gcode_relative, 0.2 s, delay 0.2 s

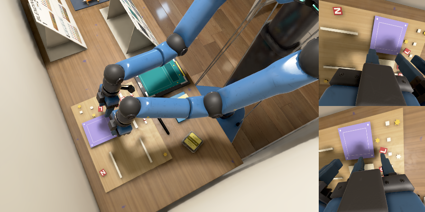R 668 -87 71, 33 9 -94, 2 -100 -9, 50. L 670 27 71, 34 -4 -94, -3 -100 3, 0. Base. Camera 686 328 1022, -23 -32 -92, -89 45 6

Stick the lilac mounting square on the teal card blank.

T1 G91 G1 X18.0 Y4.5 Z-0.3
T2 G91 G1 X17.6 Y5.5 Z0.5 A0.0 B0.0 C0.0 S0.3
